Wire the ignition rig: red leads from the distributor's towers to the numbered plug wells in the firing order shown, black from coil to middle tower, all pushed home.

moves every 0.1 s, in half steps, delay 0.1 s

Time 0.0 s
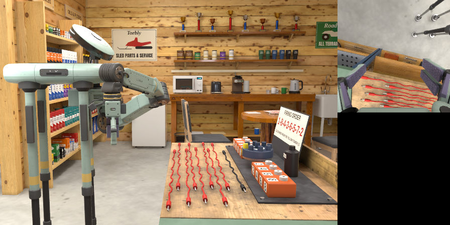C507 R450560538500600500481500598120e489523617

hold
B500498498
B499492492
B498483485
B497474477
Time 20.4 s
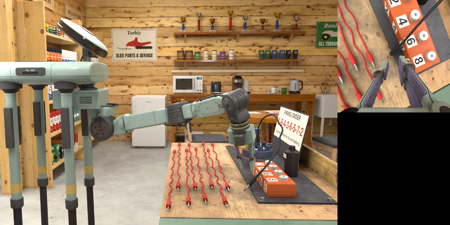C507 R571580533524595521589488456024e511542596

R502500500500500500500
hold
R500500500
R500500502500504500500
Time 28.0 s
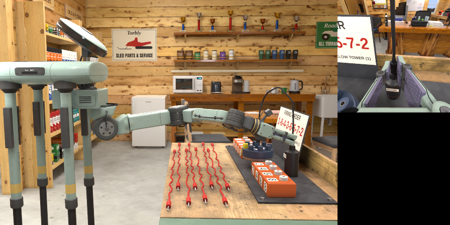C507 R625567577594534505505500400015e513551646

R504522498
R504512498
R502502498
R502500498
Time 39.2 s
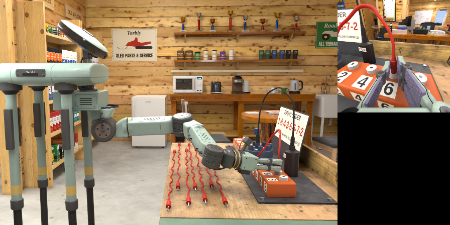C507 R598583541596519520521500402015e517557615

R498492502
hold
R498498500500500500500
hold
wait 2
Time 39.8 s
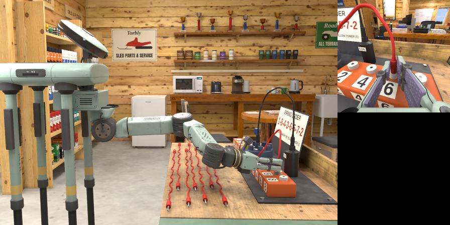C507 R598583541596520520521500402015e517557615

R500500500
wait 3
R500500500500500500510
R500500500500500500509
hold
hold
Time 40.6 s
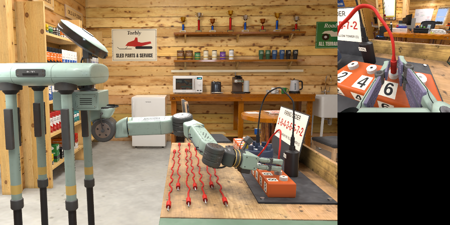C507 R598583541596520520521500402023e517557615

hold
R484492498
R460480493
R432462486502504496500
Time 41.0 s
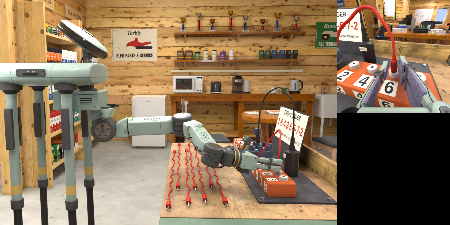C507 R596582541596520520521500402024e517557615

R409450479502512492500
R405436477502528486500
R409424481501544476500e492448574
R428428510499556472500e482446623
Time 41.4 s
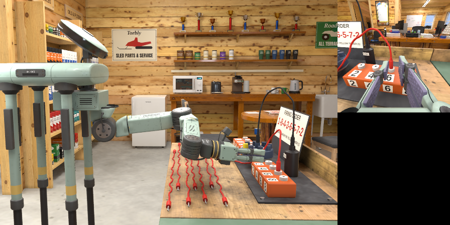C507 R578571536599513507507500400024e516551620

R445442546497564472500e463454671
R466462575495564478500e442474696
R476476583493562482500e422492698
R484486576494558488500
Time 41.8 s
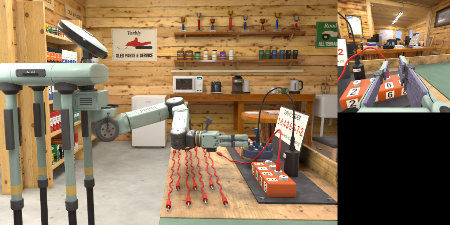C507 R568560546594495466465500406024e509543651

R488494574498558494500
R492494566500554498500
R494496560502548502500
R496498558504546504500
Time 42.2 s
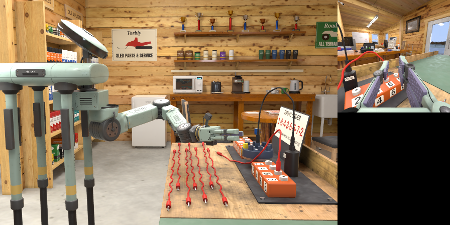C507 R566558560574491433433500426024e491547682

R496500556508544506500
R498502556510542508500
R500502554512542508500
R500502556516544508500
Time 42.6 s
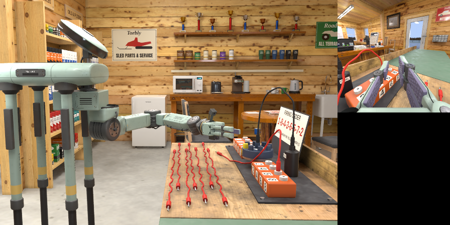C507 R565558571551498414414499449024e479561694

R500504562520546507500
R498502564524546507500
R498502566528548507500
R498502572532550505500
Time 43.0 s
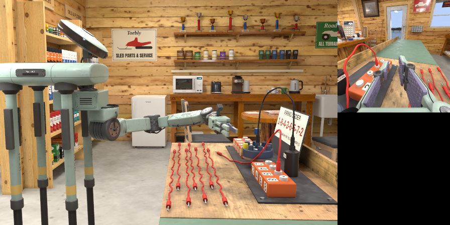C507 R565559584521514403402500479024e478568694

R498504580538550503500e549430461
R501506590544550499500e553420450
R501504600548548495500e550414443
R503508610554540490500
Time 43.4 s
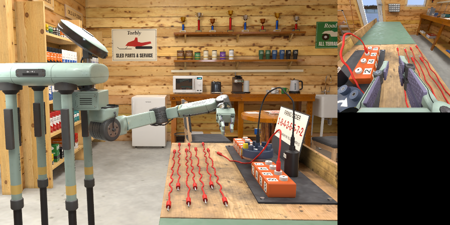C507 R565560602488540409401500513024e487557687

R504510624560528486500
R506512628566514484500
R508516624566498482500
R507520616566484484500e456426511
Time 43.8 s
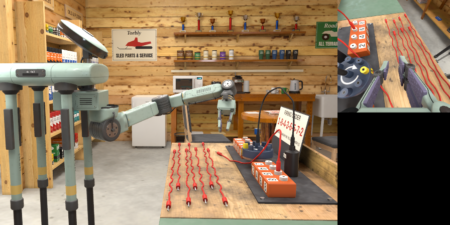C507 R565562627480574436404499529024e492541680

R507524612566474484500e448426516
R507526600564470488500e456438509
R509530594562466492500e472462505
R507536588558464496500e486486504
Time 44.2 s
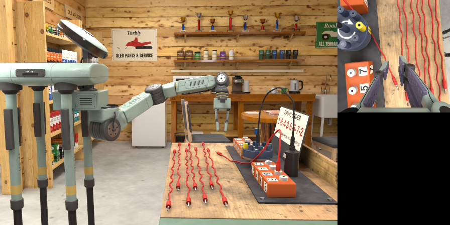C507 R566567647495595468401499514024e483527682

R505546588558462500500e496496500
R504556578556462502500
R504568564554464506500
R501566542540474507500
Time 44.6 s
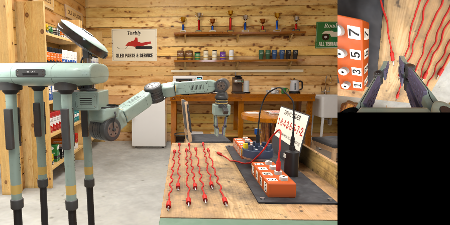C507 R567577666497599511401499484024e481525682

R501556522522486503500
R500538508
hold
R500504498500500500500
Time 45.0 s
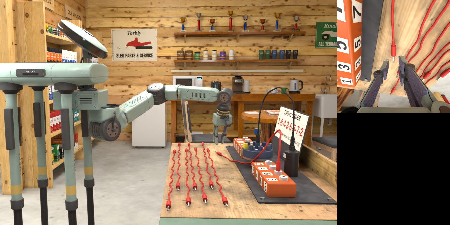C507 R568588671493597525403500474024e485527680

hold
hold
R504520492
R507554480500498500500
R507568476
